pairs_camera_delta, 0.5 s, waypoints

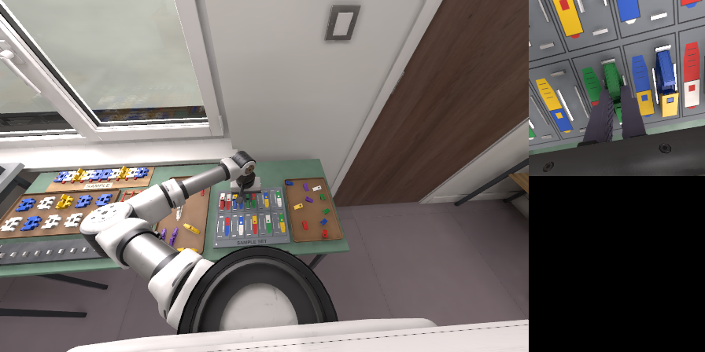R -69 96 795, 0 61 79, -100 5 -4, 11. Base. Camera 720, 0 -61 -79

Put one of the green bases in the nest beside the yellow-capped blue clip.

position x=+0 y=+2 z=+2 rotation rx=+0.0 ry=-0.3 rz=-0.4 grip=+18
